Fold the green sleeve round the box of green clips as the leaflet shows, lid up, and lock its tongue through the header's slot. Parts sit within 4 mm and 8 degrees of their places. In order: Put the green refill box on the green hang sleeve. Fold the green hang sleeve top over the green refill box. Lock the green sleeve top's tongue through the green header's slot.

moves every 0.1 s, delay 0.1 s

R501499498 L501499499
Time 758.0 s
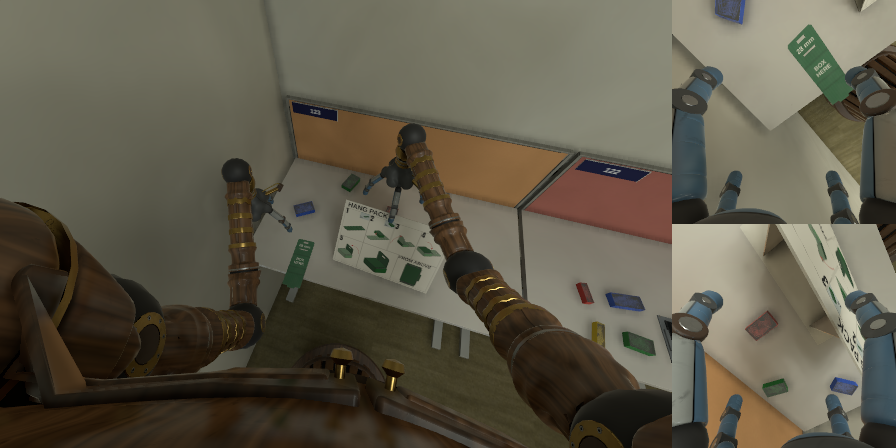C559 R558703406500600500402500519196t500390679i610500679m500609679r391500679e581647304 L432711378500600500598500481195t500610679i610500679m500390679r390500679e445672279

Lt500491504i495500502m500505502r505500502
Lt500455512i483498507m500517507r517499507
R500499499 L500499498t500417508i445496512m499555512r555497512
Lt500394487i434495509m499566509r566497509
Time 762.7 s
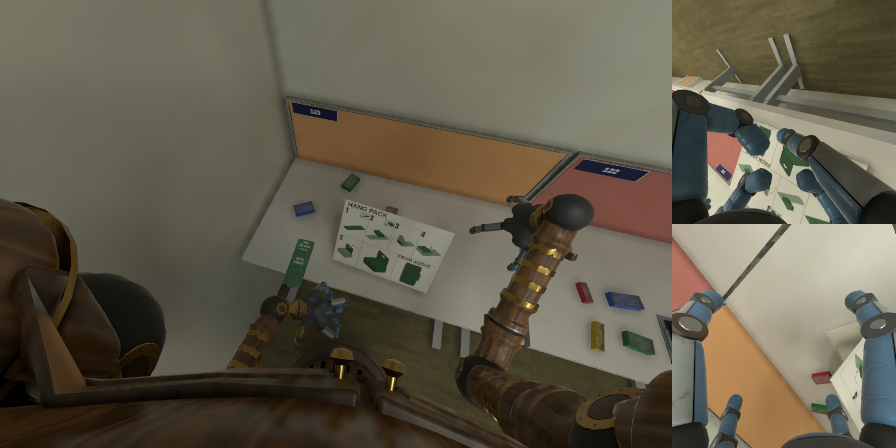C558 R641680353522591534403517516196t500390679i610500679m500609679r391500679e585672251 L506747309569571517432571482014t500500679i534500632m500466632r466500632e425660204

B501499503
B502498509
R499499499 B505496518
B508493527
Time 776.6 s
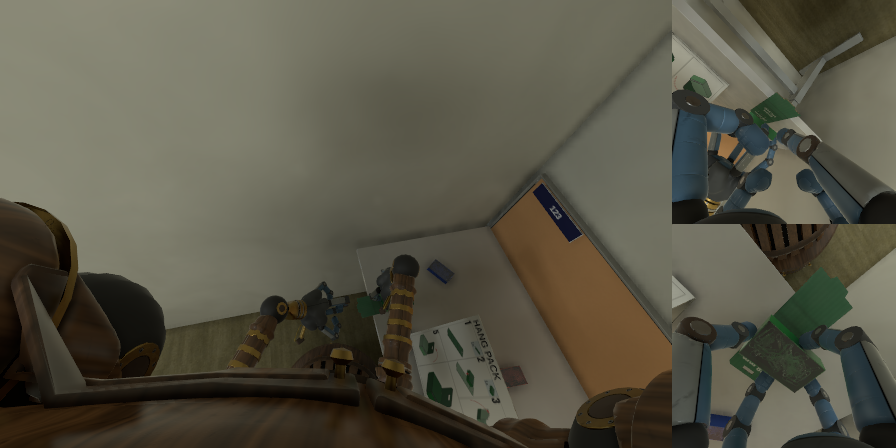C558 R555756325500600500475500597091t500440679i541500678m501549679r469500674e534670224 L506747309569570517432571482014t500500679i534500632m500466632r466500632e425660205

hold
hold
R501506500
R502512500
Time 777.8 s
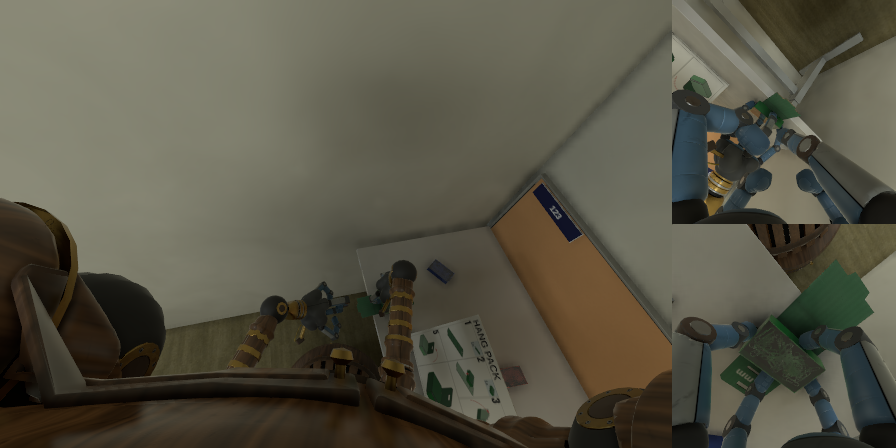C558 R556766325500600500475500597091t500439679i541500678m501549679r469499674e537671226 L506747309569570517432571482014t500500679i534500632m500466632r466500632e425660205

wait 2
Rt500508498i495501498m502489497r501500499 L512503502
Rt500501500i499500500m500499500r501500500 L524509505
Rt500499500i501500500m500501500r499500500 L527517506
Rt500499500i502500500m500501500r498500500 L524523506
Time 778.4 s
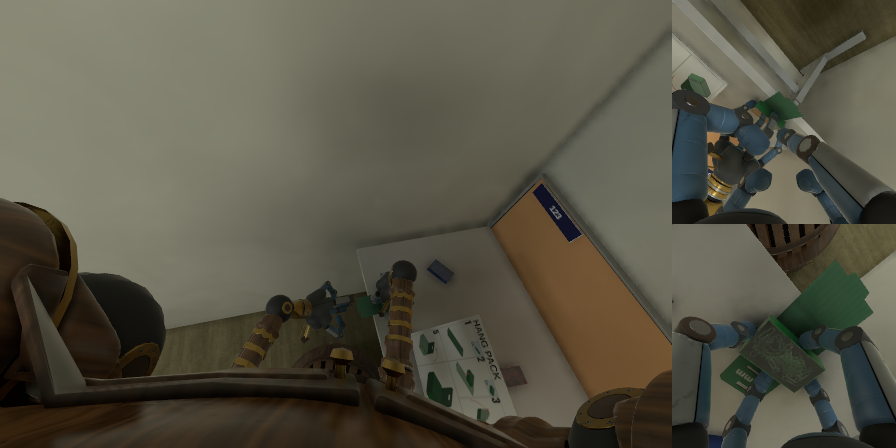C558 R556766325500600500475500597092t500439679i541500678m500550679r469499674e537671226 L511749310569570517432571482014t500500679i534500632m500466632r466500632e427662208

Rt500498500i502500500m500502500r497500500 L516522503
Rt500498500i503500500m500502500r497500500 L508517501
Rt500491500i513500500m500511500r484500503 L502509499
Rt500487500i524500501m500516500r472500504
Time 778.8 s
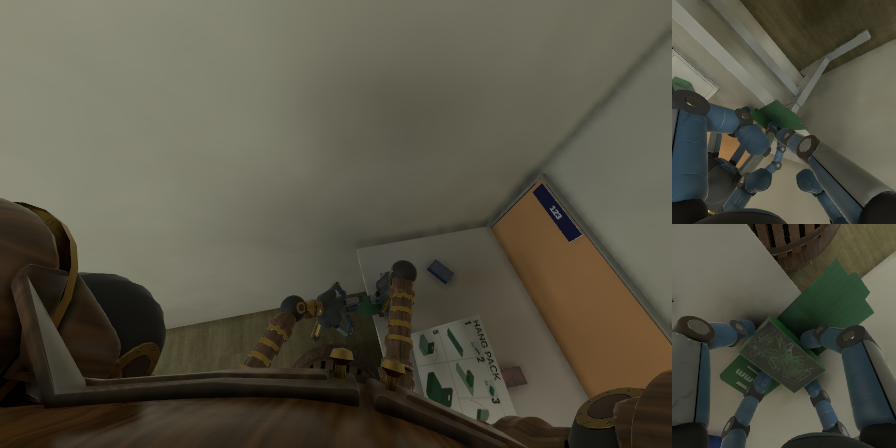C558 R556767324500600500475500597096t500437679i543500678m500552679r466499674e536671225 L518757312569570517432571482014t500500679i534500632m500466632r466500632e430665214

Ri522500500m500514499r470501503
R500498499t500496500
R500488499t500502500i507500500r489500501
R501477499500499500500t500504500e492497496
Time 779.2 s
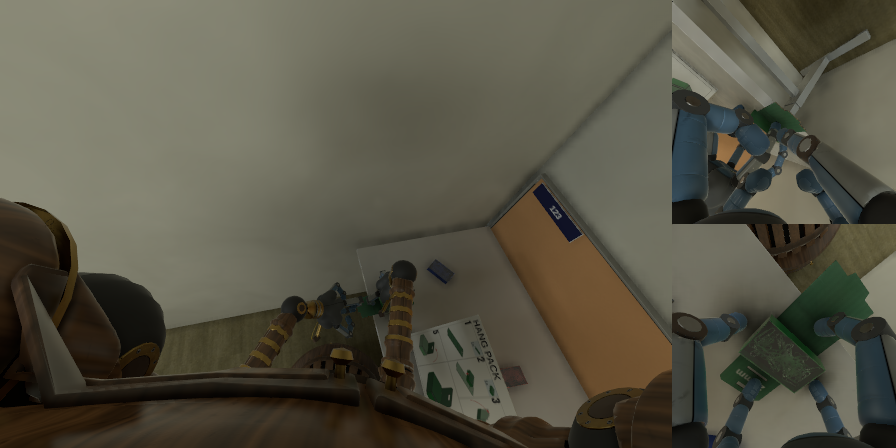C558 R556766325500600500475500597124t500424679i567500679m500568679r436500678e537671226 L519759312569570517432571482014t500500679i534500632m500466632r466500632e430665214

R502473497500490503500t500504500i501500500r498500500
R504475495499478506500t500504500
R507483494500468509500t500503500
R509491493501462511500
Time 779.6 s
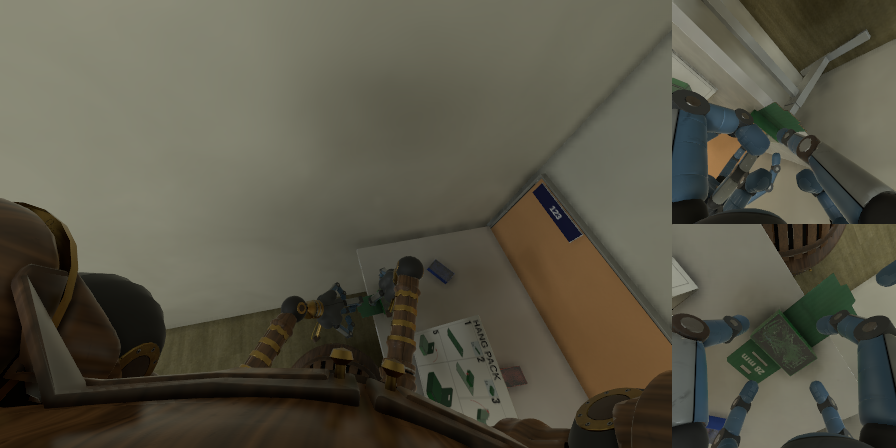C558 R557756323496600499460499591121t500429679i569500679m500569678r432500679e536671224 L519759312569570517432571482014t500500679i534500632m500466632r466500632e431665214

R510495493502460513500
R510496493504460513500e518504507
R509496493506460513500e515503507
R508496493507461514500e516503508
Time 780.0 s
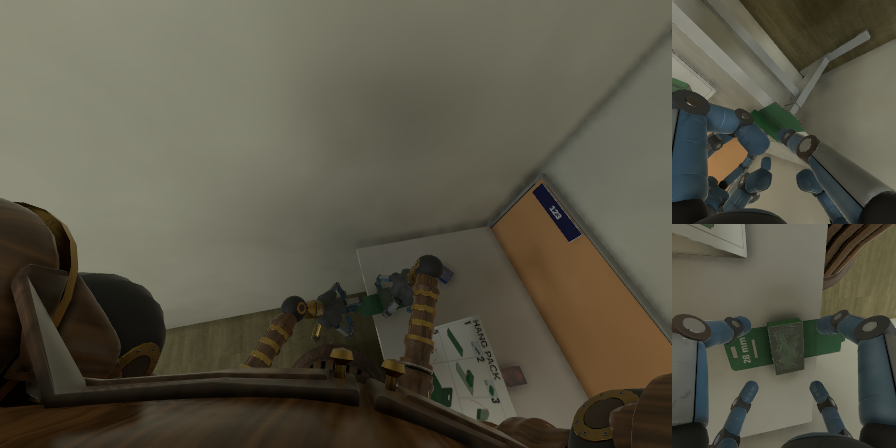C558 R560753321480598496416485552119t500430679i569500679m500569678r431500679e544673225 L518759312569570517432571482014t500500679i534500632m500466632r466500632e430665214

R508496493508464513500
R507496493508468512500
R506496494508474511500
R505498495507480508500
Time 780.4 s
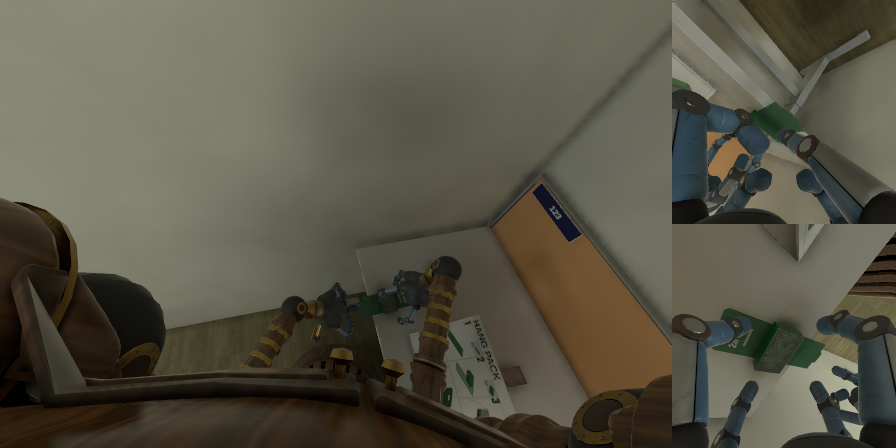C558 R563751318464593491407464498119t500430679i569500679m500569678r431500679e550674227 L519759312569570517432571482014t500500679i534500632m500466632r466500632e430665214

R502499497504489504500
R500499499
hold
hold
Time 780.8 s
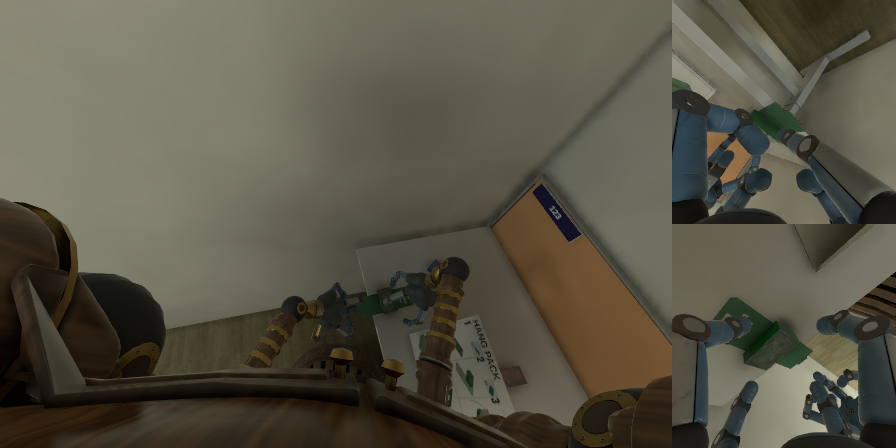C558 R564751317459591490412458478119t500430679i569500679m500569678r431500679e552674228 L518759312569571517432571482014t500500679i534500632m500466632r466500632e430665214

Rt500501500m500500501
Rt500517503i494501503m500494503r506500503
Rt500543505i483503508m499487507r513501507
Rt500567496i471505510m499474510r526503510
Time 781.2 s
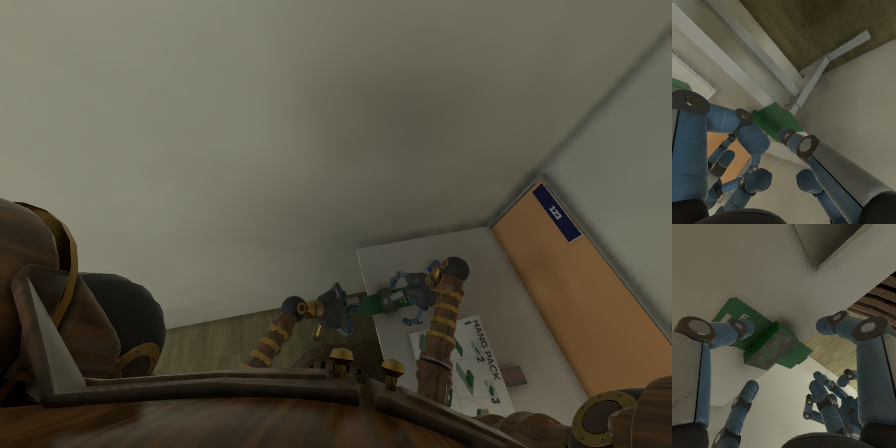C558 R564751317459591490412458478106t500441681i567500681m500566681r434500681e553674229 L518759312569571517432571482014t500500679i534500632m500466632r466500632e430665214

Rt500577478i470504507m499468508r532503507
Rt500555476i479503502r525502503
Ri490501500
Rt500506495i493500499m500494499r503501500
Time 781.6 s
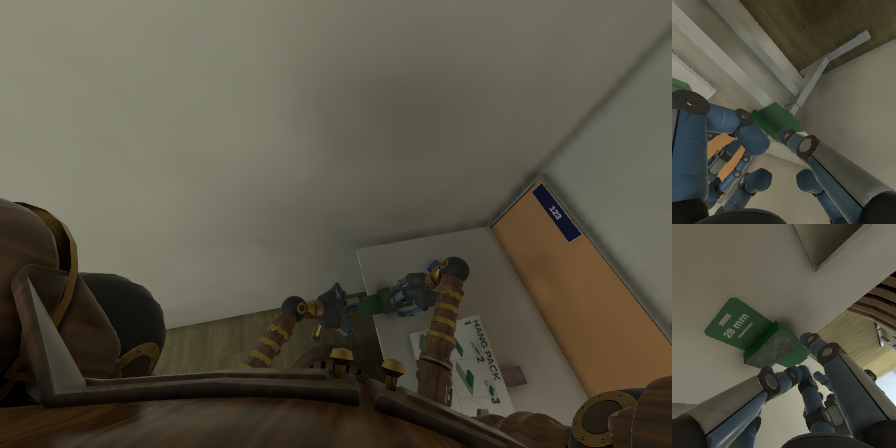C558 R564751317459591490412458478000t500524664i537505690m499537691r463503690e553674229 L518759312569570517432571482014t500500679i534500632m500466632r466500632e430665214

Rt500498501i492499496m500491495r503500496
Rt500488508i490497482m500491481r507498483
Rt500484511i496496461m501496460r505497460
Rt500479514i507496451m501502450r494497450
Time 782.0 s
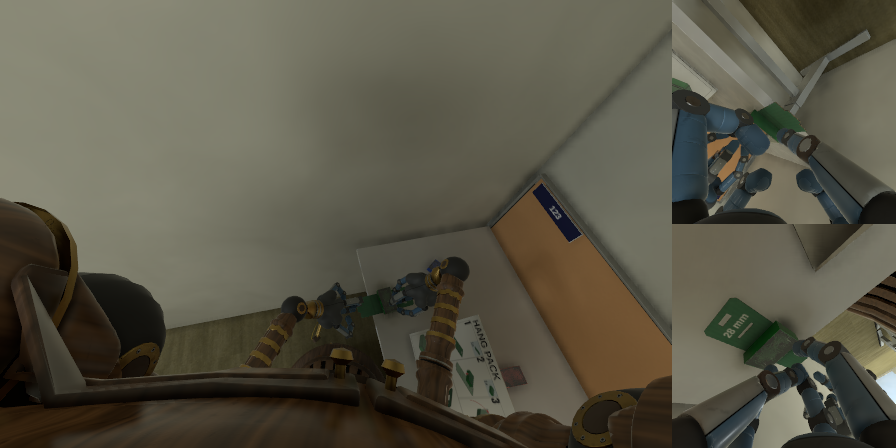C558 R564751317459591490412458478000t500520666i523503677m499528680r475502678e553674229 L518759312569571517432571482014t500500679i534500632m500466632r466500632e430665214

Rt500482511i512498464m501503462r490499466
Rt500490506i510499483m500506479r492499482
Rt500496502i505500494r496500494
Rm500503496
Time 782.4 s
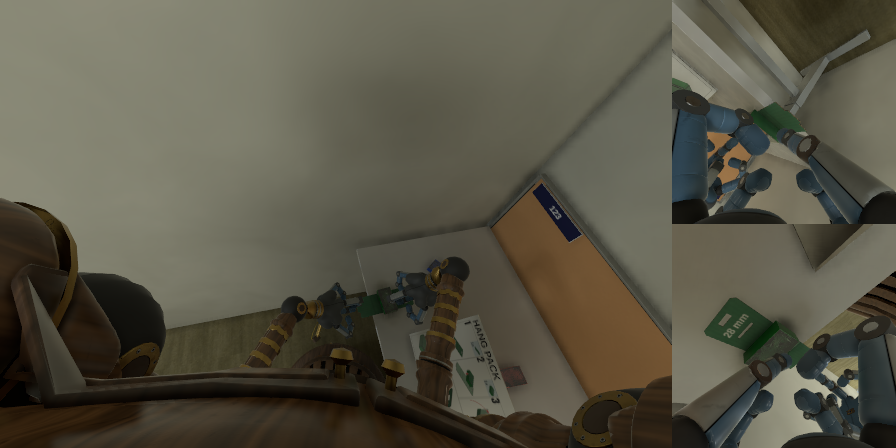C558 R564751317459591490412458478012t500501679i533500634m500532634r468500634e553674229 L518759312569570517432571482014t500500679i534500632m500466632r466500632e430665214

R500500499i501500499
R500506499
R500512499
R499515499
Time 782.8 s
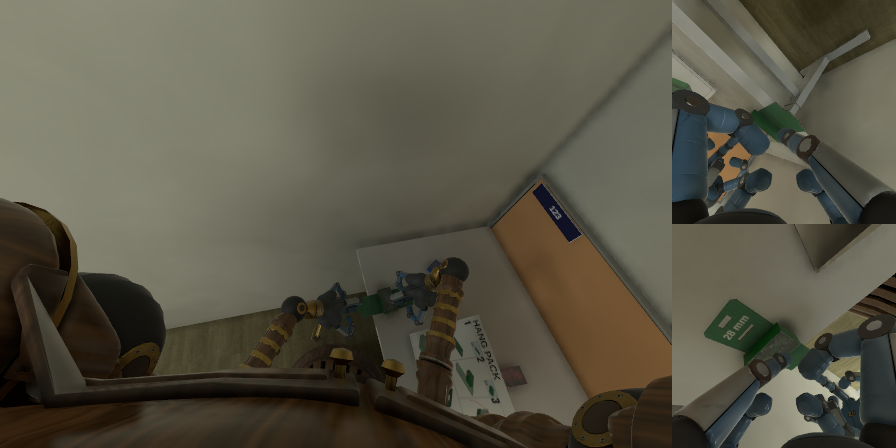C558 R564753317459591490412458478015t500500679i534500632m500534632r466500632e553674229 L519759312569570517432571482014t500500679i534500632m500466632r466500632e430665214

R499514499
R500513498
R500512499
R500510499
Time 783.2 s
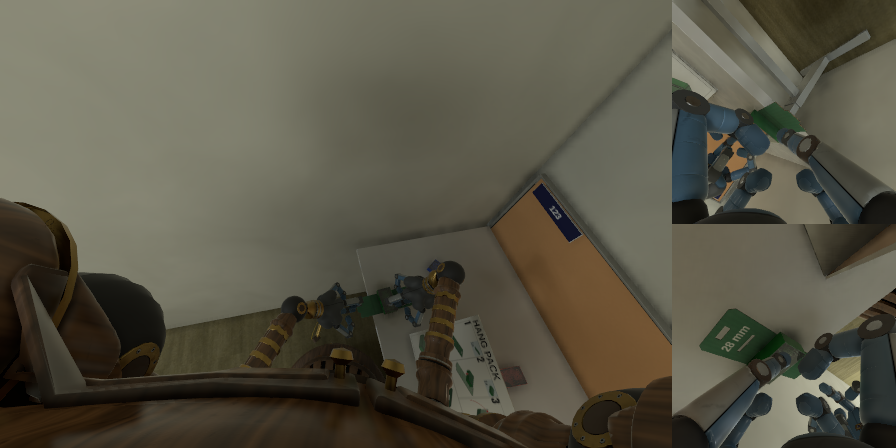C558 R563759316459591490412458478015t500500679i534500632m500534632r466500632e554674229 L518759312569571517432571482014t500500679i534500632m500466632r466500632e430665214

R500508499
R500506499
R499506499
Rt500494504
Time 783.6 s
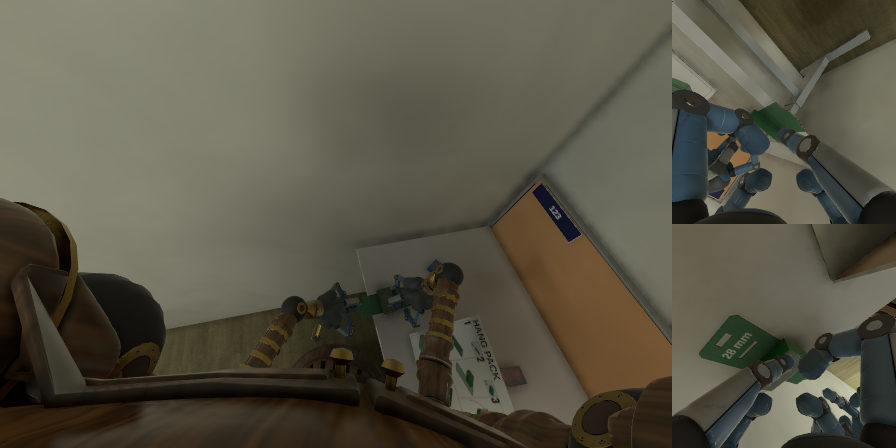C558 R564762317459591490412458478009t500506675i534500632m500534632r466500632e555675230 L518759312569571517432571482014t500500679i534500632m500466632r466500632e430665214

Rt500491505
Rt500492505
Rt500492504
Rt500491505
Rt500486507
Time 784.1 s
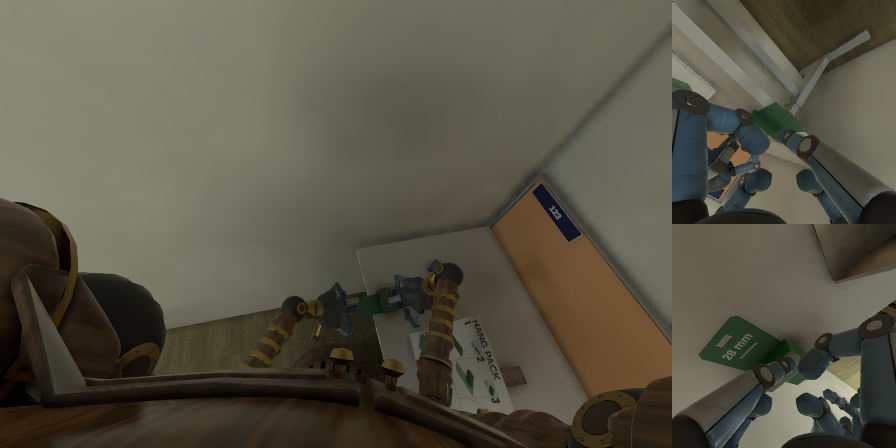C558 R564762317459591490412458478008t500507675i534500632m500534632r466500632e555675230 L519759312569570517432571482014t500500679i534500632m500466632r466500632e430665214

Rt500487507
Rt500485508
R499503499t500484508
Rt500483509
R499503499500500500500t500482509 L499504500
R500501499499500502500t500481509 L498514500
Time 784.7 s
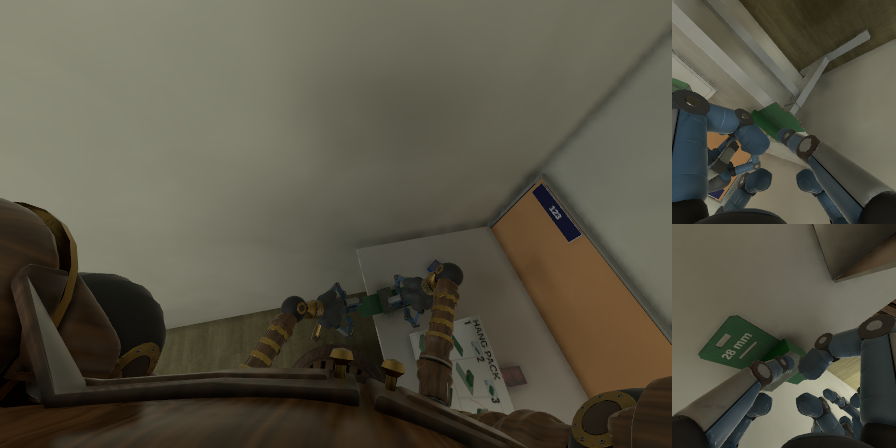C558 R564762317459591490412457478010t500505676i534500632m500534632r466500632e555675230 L519759312569570517432571482014t500500679i534500632m500466632r466500632e430665214

R501501499499500504500t500481509 L497522500
R502503499499500505500t500481509 L497528500
R502503500498500506500t500483508 L500527501
R502504500498500506500t500482509 L506521502
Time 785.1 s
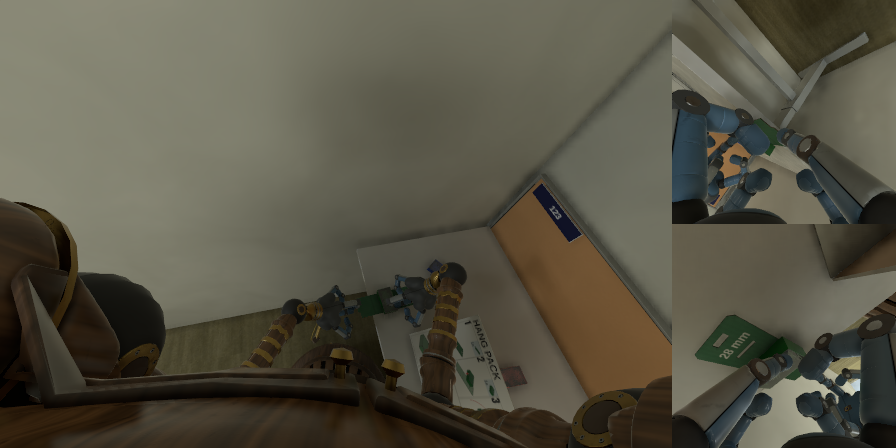C558 R564762317453587488415451479013t500502677i534500632m500534632r466500632e557675232 L518770313569570517432571482014t500500679i534500632m500466632r466500632e431667218

R503504500499500506500 L511513503
R502503499499501506500 L515505504
R502503499499501505500t500480509 L516497504500500501500
R502503499499500504500t500479509 L514488505
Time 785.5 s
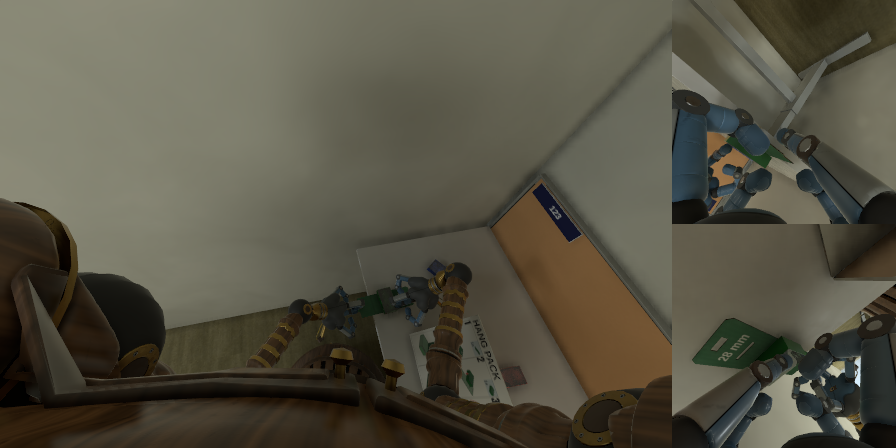C558 R564762317445582486420443480012t500503677i534500632m500534632r466500632e561675236 L522775314569570517432571482014t500500679i534500632m500466632r466500632e433669223

R501503499499500503500 L512483504
R501503499t500479510 L511480503
Rt500481509 L512478504
R500502499t500480509 L514478505
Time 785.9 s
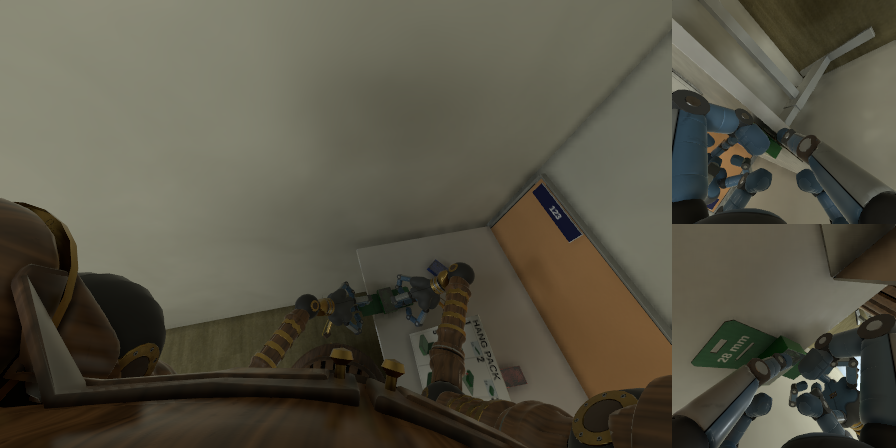C558 R564762317441579485423439481013t500502677i534500632m500534632r466500632e563675238 L528767316569571517431571482014t500500679i534500632m500466632r466500632e434669224

R499502499t500479509 L516480508501502500500
R499501498 L519482510500505500500
R499500498t500482509 L520485512500508500500
R499501499t500482509 L520489513500509500500
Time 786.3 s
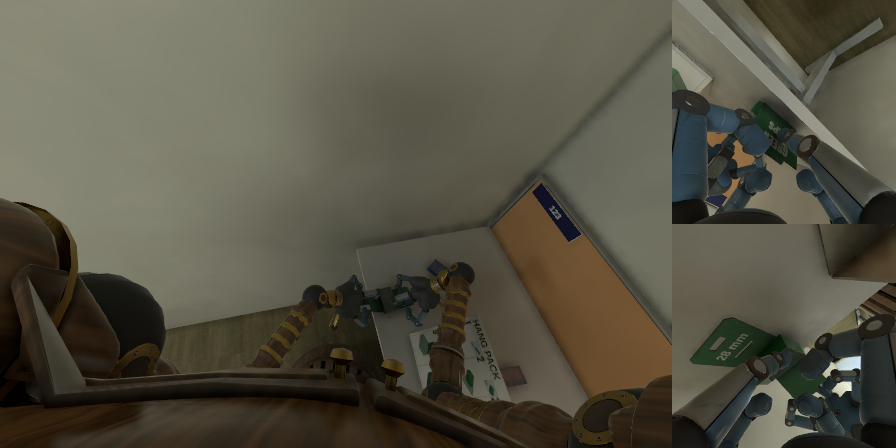C558 R564761317441579485423439481017t500498679i534500632m500534632r466500632e563675238 L536758320569571514430570486014t500500679i534500632m500466632r466500632e436670227

R499501499t500482508 L520492513500510499500
R499501499 L519495513500511499500
R499502499500500498500t500483507 L518497512500510500500
R499502499501500495500 L517499511500509500500
